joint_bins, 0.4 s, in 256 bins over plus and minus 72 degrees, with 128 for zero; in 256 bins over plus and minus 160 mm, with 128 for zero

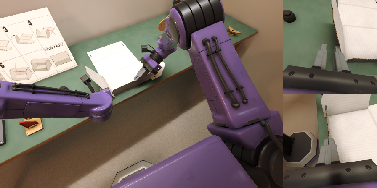R joints 122 -2 -18 86 93 -95 63, 524 -191 54, -11 76 -64, 99 13 -2, 1. L joints 120 8 51 116 28 77 103, 511 6 67, 76 0 -65, 0 -100 0, 20. Torso joints 616. Camera 115 -29 579, 51 -23 -83, -41 -91 0

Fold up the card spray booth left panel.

128 128 128 128 128 129 126 0 127 121 133 117 135 128 122 54 128
